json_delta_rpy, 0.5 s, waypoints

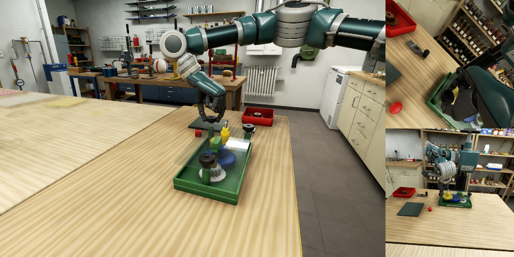R 547 -210 98, 0 0 -100, -98 -20 0, 13, tips 15 28 124, 15 66 125, 6 45 63, -10 42 56, -22 41 51. Base. Camera 383 331 290, 35 -86 -37, -93 -38 -1

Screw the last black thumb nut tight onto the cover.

{"arm": {"position": {"x": 0.1, "y": -0.4, "z": -8.2}, "grip": 0.00, "thumb": {"thumb_x": 1.0, "thumb_y": 15.8, "thumb_z": -4.3}, "index": {"index_x": 2.2, "index_y": -14.8, "index_z": -4.2}, "middle": {"middle_x": 0.0, "middle_y": -0.5, "middle_z": 0.7}, "ring": {"ring_x": -0.1, "ring_y": -0.3, "ring_z": 0.3}, "little": {"little_x": 0.7, "little_y": -0.8, "little_z": 0.9}}, "base": {"forward": 0.2, "left": 0.0, "turn_left": 0.0}}
